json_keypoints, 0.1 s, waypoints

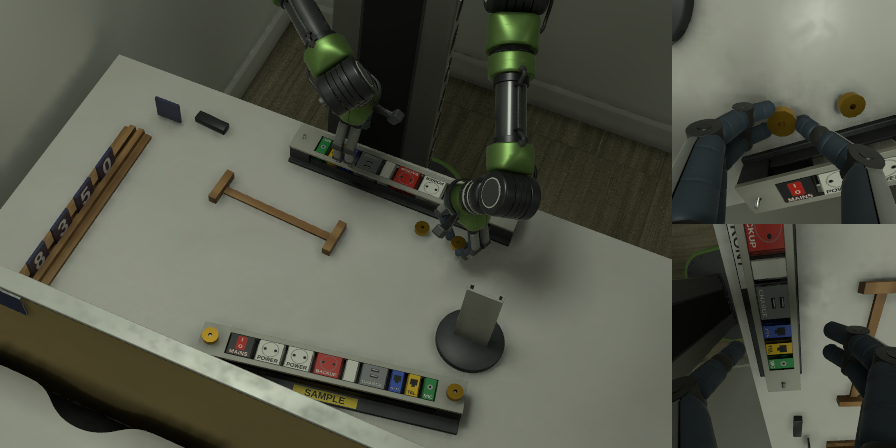R 239 17 112, 0 0 -100, 99 -12 0, 73, tips 0 -46 145, 12 44 147, -12 44 146. L 348 246 47, 0 0 -100, -52 -86 0, 18, tips 0 18 145, 12 -17 146, -12 -18 146. Base. Camera 1329 262 1543, -53 -13 -84, -30 95 4
{"right": {"points": [239.7, 16.5, 232.1, 193.0, 22.1, 112.3, 285.3, 11.3, 111.9], "thumb": [0.0, -45.6, 145.4], "index": [11.5, 44.4, 146.7], "middle": [-11.5, 44.4, 146.4]}, "left": {"points": [348.8, 246.0, 166.9, 338.4, 229.1, 47.0, 358.4, 262.0, 46.8], "thumb": [0.0, 18.2, 144.7], "index": [11.5, -16.7, 146.5], "middle": [-11.5, -18.0, 146.2]}, "base": [0.0, 0.0, 0.000]}

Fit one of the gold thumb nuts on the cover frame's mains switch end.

{"right": {"points": [239.1, 16.1, 231.2, 192.4, 21.7, 111.4, 285.0, 10.8, 111.1], "thumb": [0.0, -45.4, 145.3], "index": [11.5, 44.8, 146.8], "middle": [-11.5, 44.8, 146.4]}, "left": {"points": [315.1, 277.8, 212.8, 308.9, 261.8, 93.4, 310.1, 285.5, 92.5], "thumb": [0.0, 6.0, 140.3], "index": [11.5, -5.3, 142.5], "middle": [-11.5, -7.1, 142.5]}, "base": [-0.1, 0.0, 0.000]}
